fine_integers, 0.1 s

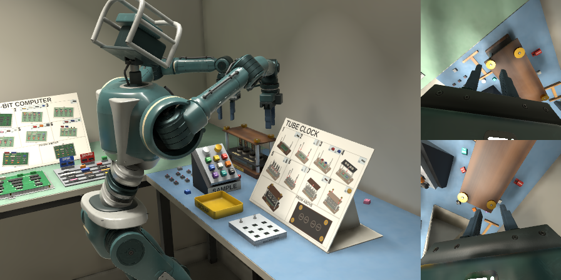R 546 32 993, -1 0 -100, 75 66 0, 40. L 476 238 991, -1 1 -100, 64 -77 -1, 40. Base. Camera -531 -1579 1512, 44 85 -28, 88 -47 -5
54589,3154,99289,-12966,-28536,27,4023,47632,23848,99077,-29476,-10605,128,4025,0,0,0

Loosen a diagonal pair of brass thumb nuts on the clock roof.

54588,3153,99089,-15045,-27496,19,4023,47630,23846,98877,-30211,-8258,116,4025,15,13,1
